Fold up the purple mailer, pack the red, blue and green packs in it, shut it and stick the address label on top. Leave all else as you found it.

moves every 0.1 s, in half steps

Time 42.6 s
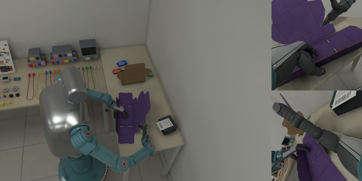C551 R516874465417504556552544574090t622502532i522606624m504606625e490837379 L484888497501597474401498487053t515489624i521418625m506423622e396856541

Ri500495502 Lm497492504
Ri499494502 L494522504i500505500m498501504
Ri498494502 L494514504
Ri498494502 L494508504i500505500m499502503
Ri498495501 L492506503500498506500i500505500m499503502
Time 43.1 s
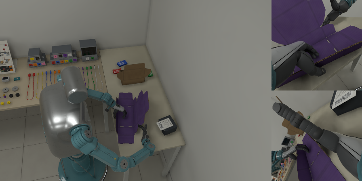C551 R516874465417504556552544574087t622502532i520601626m504606625e490837379 L484887497501597474401497487050t515488624i521423625m505423624e397856541

Ri499498501 L493506501501500503500i500505500
Ri500505499 L493506501502502501500i500505500m499504501
Ri502512496 L493504501504502500500i500505500m499504500
Ri502510496 L491504501504502500500i500505500m499505500
Ri501505498 L494504500503502499500i500505500m500505500
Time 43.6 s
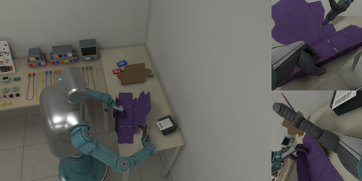C551 R516874465417504556552544574088t622502532i520604625m504606625e490837379 L483887498501597476401498488044t515488624i521430625m504427625e396856541

Ri501501500 L494502500503502497500i500505500m500505500
Ri500501500 L496502500503502497500i500505500m500505500
L496500500503502497500i500505500m500505500
L496500500504502495500i500505500m500505500
L496500500504504495500i500505500m500505500
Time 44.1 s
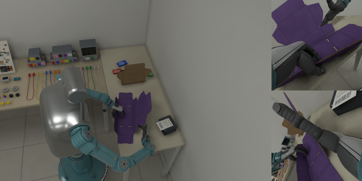C551 R516874465417504556552544574089t622502532i521605624m504606625e490837379 L482887498504598480401502490036t515488624i521438625m504435625e394856542

L496500500504504495500i500505500m500505500
L496498500503502497500i500505500m500505500
L495500502503502497500i500506500m500505500
L497500503504502495500i500506500m500505500
L497500503504504495500i500506500m500505500
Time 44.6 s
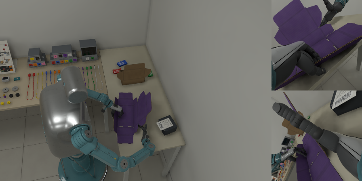C551 R516874465417504556552544574089t622502532i521605624m504606625e490837379 L481887498507598483400506493029t515488624i521445626m504442625e392855543

L496498500504504495500m500505500
L496498500504502495500m500505500
L496500500504502495500t501484499i499508497m500503499
L497500501t500492500i500500499m500502500
Lt500490500i500499500m500501500
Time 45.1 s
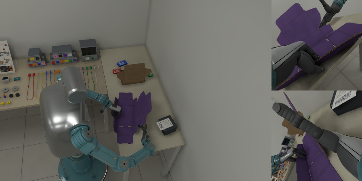C551 R516874465417504556552544574089t622502532i521605624m504606625e490837379 L480887499511598486401510496015t516481624i521453625m504449625e390855543

L500500494500498500500t499493500e504500500
L501500481500494500500t500493500
R502500501500502500500 L502500468500492500500t500493500
L502500464500490500500t500494499i500502499m500501499
R503500499i501502499 L502500464500490500500t501485496i499509496m500505497
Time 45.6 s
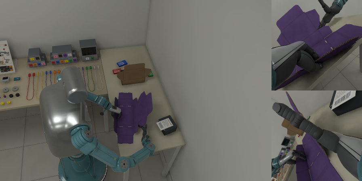C551 R517874465418504557552544573089t622502532i521605624m504606625e490837379 L480887493512598487401510491005t515470624i521450625m504450625e391858538

L501500466500490500500t502476492i498515493m501508496
R502500501500502500500i501502499 L501500466500490500500t503475490i498515492m501509495
Ri501505498 L501502466502490501500t503475490i498515493m501509496
Ri501506498 L502502464500490500500
R503500499500502500500i500506498 L501500466500490500500i498516492
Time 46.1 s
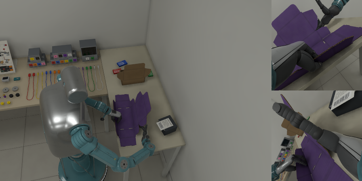C551 R517874465418504557553544573089t622502532i522606624m504606625e490837379 L481887485513598488402510482000t515466623i521454624m506452624e393861527

Ri499502499 L501500466500490500500
Ri499498501 L501500466500490500500
L501500472500492500500
L502500486
hold
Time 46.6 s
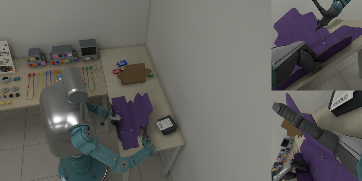C551 R517874465419504558554544572090t622502532i521607624m504606625e490837379 L481887477514598489404511474000t515466623i520454624m506453624e394863519

Ri500497501
R500500500i500496501
Ri500494502
Ri500494502
Ri500494502 L498500499
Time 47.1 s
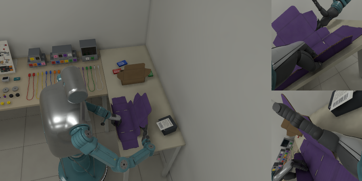C551 R517874465419504558554544572088t622502532i521603625m504606625e490837379 L481887477514598489404511474000t515466623i520454624m506453624e394863519

R497498501
Ri501500500
Ri501505498
Ri501510496 L499500502
Ri500508497
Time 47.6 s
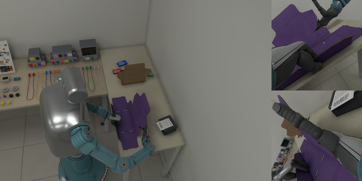C551 R517874465419504558554544572088t622502532i522604625m504606625e490837378 L481887477514598489404511475000t515466623i520454624m506453624e394863519

Ri499500500 L500500500
Ri499495502
Ri500496502
Ri500494502
Ri500494502
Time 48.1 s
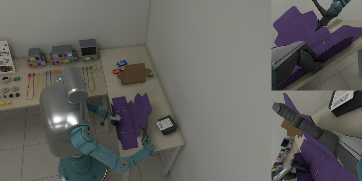C551 R517874465419504558554544572089t622502532i521604625m504606625e490837378 L481887477514598489404511475000t515466623i520454624m506453624e394863519

Ri499494502 Lt504475489m499508495
hold
Ri499501500
Ri499506498 Lt504475490m498510495
R501500498i500512496
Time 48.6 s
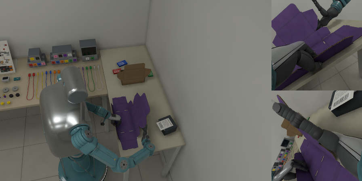C551 R517874465419504558554544572087t622502532i520601626m504606625e490837378 L481887477514598489404511475000t515466623i520454624m506453624e394863519

R503500493 L501500492i498515492m499509495
R507500483i501503499 L505500483499498502500m501505497
R509500478i501498501 L506500476i498514493m502503498
R509500478500498500500 L506500474502498501500
R507500479 L506500474e514500482
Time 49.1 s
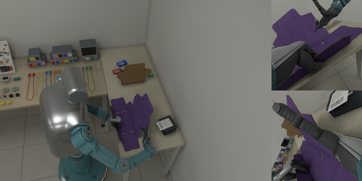C551 R519874461419504558553544572090t622502532i521607624m504606625e490837377 L482887473513599489404510474000t516466623i522454624m504453624e396863515

R508500480i500497501 L507500477500498500500m501506496e515500485
R506500485i500497501 L504500484
R502500494i500496501
hold
Ri500496502
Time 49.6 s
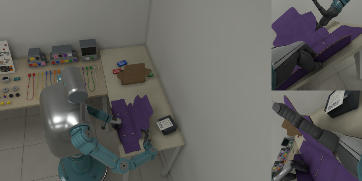C551 R520874458418504558553544572088t622502532i521603625m504606625e490836377 L483887470514599490404510473000t516466623i522454624m504453624e398863512

Ri500494502
Lt501486495i498508496m500504498
Ri501498500 L501498503497500501500t500499500i500501500m500501500
Ri501508497 L500498504495500502500t500501500i500499500m500499500
Ri501511496 L500500504494500504500t500501500i501499501m500498500
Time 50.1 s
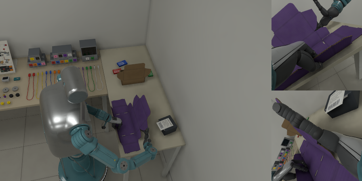C551 R520874458418504557553544572085t622502532i521597627m504606625e490836377 L483886470513598488404509473000t515468624i522453625m504452625e398863513

Ri500509497 L500500504496500505500t501501500i500497501m500497500
Ri500508497 L500498504497498503500t500501499i500496501m500497500
Ri500504499 L500498504497498503500t500507500i500487500m500488500
L500500504497500503500t500513500i500482501m500482501
Ri500501500 L501500503495500502500t500516501i500480501m500479501
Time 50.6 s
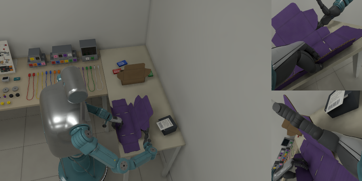C551 R520874458418504557553544573089t622502532i521606624m504606625e490836377 L483886471510598484404505472018t516475624i522443625m504441624e398863513

L500500504495500502500t500517500i499482500m500480501
L500498504496500505500t500513500i499483499m500485500
L500498504496500505500t500506500m500490500
L501498503495498502500t500501500
L500500504495498502500t500497500i500497500
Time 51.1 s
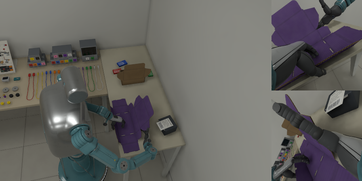C551 R520874458418504557553544573089t622502532i521604625m504606625e490836377 L483886472507598480404501471057t515491624i521419625m504419625e398863514

L500500504497500503500
L500500504497500503500
Ri500502499 L502500505497500503500
Ri500503499 L500500506496500505500t499499500
Ri500504498 L500502506496500505500
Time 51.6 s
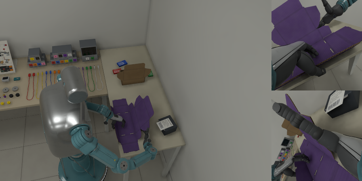C551 R520874458418504557553544572089t622502532i521604625m504606625e490836377 L483886473504597477404497471056t515489624i521418625m504418625e399863515

Ri500505498 L502502505495498502500t499499500e507498514
Ri500502499 L501506503t500499500e509496521
Ri500501500 L502512501497500501500e509496521
L502518501e505496515
L502526501
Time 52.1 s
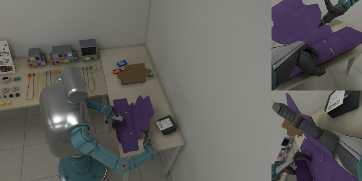C551 R520874458418504557553544572090t622502532i521606624m504606625e490836377 L483887474504596474405496470054t515488624i521418625m504420624e400862519

L500532500
Ri500499500 Lm500496503
hold
Ri500497501 L494526498499500508500t500499501
Ri500494502 Lm499492505
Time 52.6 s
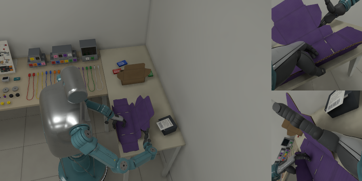C551 R520874458418504557553544573090t622502532i521606624m504606625e490836377 L484888474506597475405498470052t515488624i521418625m505424622e400862519

Lm499491505
Ri500494502 Lm499490505
Ri499494502 Lm499488506
Ri499494502 Lt501500500m499487506
Ri499498501 Lm499486506
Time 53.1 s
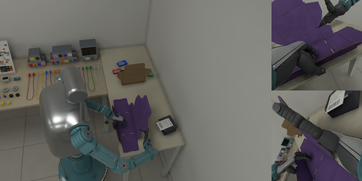C551 R520874458418504557553544573086t622502532i521599626m504606625e490836377 L484888474506597475405498470052t515488625i521418625m504423623e400862519

Ri500505499 Lm499484506
Ri501512496 Lt500500499m498483506
R496504483495512491500i501513495 Lm498482506
R489508459490528478500i501505498 Lm498481506
R481508442486540470500i500498501e445470367
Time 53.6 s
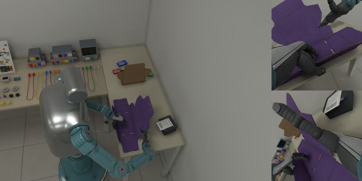C551 R519875455424512564562542566091t622502532i521608623m504606625e486835367 L484887474506597475405499470052t516488624i521418625m504423624e400862519

R474506444487542469500 Lm499480505
R461504462490538476500i500498501
R448498485496534490500 Lm499479504
R444496505501528498500i500496501 Lm499478504
R445496518500526500500
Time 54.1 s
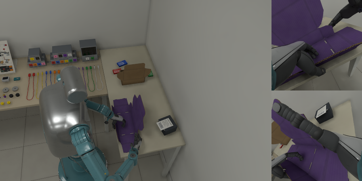C551 R508876448452528583586534538090t622502532i521606624m504607625e474826344 L484887474506597475405499470053t515488624i521418625m504423624e400862519

R454496533502522501500i499496501 Lm500477504
R465492544502518501500i499495502
R474494552502516501500i499494502e559474531 Lm500476503
R482498553500516500500i500494502 Lm499475503
R484508554499516502500i501495501
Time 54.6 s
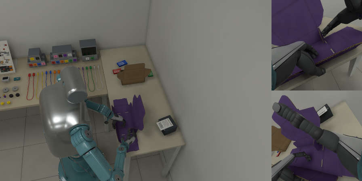C551 R500874457467527590591534524087t622502532i520602625m504606625e483821347 L484887474506597475405499470053t515488624i521418625m504422624e400862519

R497510555497514501500i502499501 Lm499475503
R508512553497512501500i503503499 Lm499475503
R519514547500508500500i501504499 Lm499475503
R521512528500504500500i500504499 Lm499474503
R503502488500500500500i499503499m499501499
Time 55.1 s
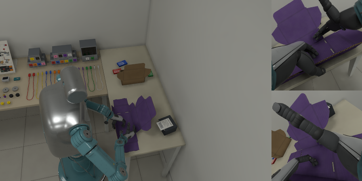C551 R501877470476527593593534514087t622502532i522602625m504606625e489826358 L484887474506597475405498470053t515488624i521418625m504421624e400862519

R483494452501496498500i499503499
R475500431503494488500m499502499
R477510425506496476500m500502500 Lm499473502
R480522422506498466500i500501500m500500501
R476526421507498462500m501499501
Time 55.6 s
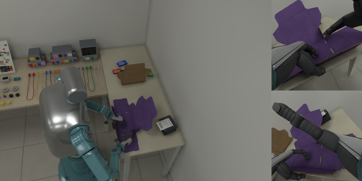C551 R496878454478529593597519517090t622502532i521606624m503608625e477824345 L484887474506597475405498470054t515488624i521418625m504420624e400862519

R468524422507496466500
R453520424506494476500
R438514431503492488500
R428510438502492496500
R421508454500492500500
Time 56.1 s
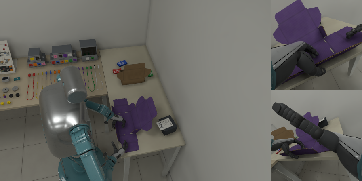C551 R482882435479529593598500522089t622502532i521605624m504606626e469819336 L483887474506597475405498470054t515488624i521418625m504420623e400862519

R423506477500492500500 Lm500474503
R442504509500490500500
R473504534500486500500
R509504545499486502500
R533502551499484502500i501498501
